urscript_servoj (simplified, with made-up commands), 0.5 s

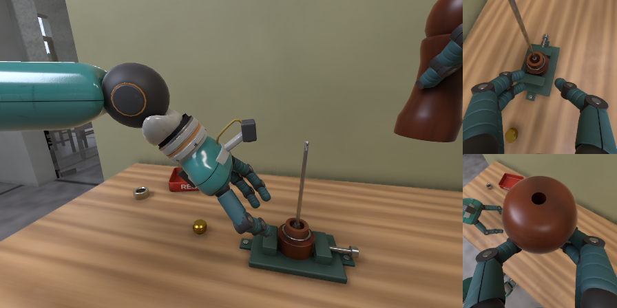R joints 64 54 -27 116 71 -80 108, 516 -111 298, 48 46 -74, 70 -71 1, 37, tips 0 -27 145, 12 28 147, -12 27 146. L joints 53 58 -53 113 67 -48 78, 478 85 100, 34 -57 -75, -93 -33 -17, 47, tips 0 33 145, 12 -32 146, -12 -32 147. Torso joints 477. Base. Head 20 19. Camera 196 31 293, 89 32 -33, 34 -94 0
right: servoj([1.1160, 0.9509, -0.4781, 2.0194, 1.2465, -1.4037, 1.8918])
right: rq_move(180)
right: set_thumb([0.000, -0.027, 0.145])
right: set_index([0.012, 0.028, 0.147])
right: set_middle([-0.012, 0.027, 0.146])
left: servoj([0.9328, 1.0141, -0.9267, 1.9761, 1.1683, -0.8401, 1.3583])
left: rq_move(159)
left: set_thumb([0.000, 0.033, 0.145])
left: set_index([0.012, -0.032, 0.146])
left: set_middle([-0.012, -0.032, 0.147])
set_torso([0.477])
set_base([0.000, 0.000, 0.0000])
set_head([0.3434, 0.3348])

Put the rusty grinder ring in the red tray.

right: servoj([1.1203, 0.9505, -0.4787, 2.0180, 1.2463, -1.4068, 1.8929])
right: rq_move(210)
right: set_thumb([0.000, -0.008, 0.139])
right: set_index([0.012, 0.013, 0.143])
right: set_middle([-0.012, 0.013, 0.143])
left: servoj([0.9709, 0.9577, -0.9625, 1.9205, 1.1462, -0.8372, 1.3712])
left: rq_move(152)
left: set_thumb([0.000, 0.035, 0.146])
left: set_index([0.012, -0.034, 0.147])
left: set_middle([-0.012, -0.034, 0.147])
set_base([0.000, 0.000, 0.0001])
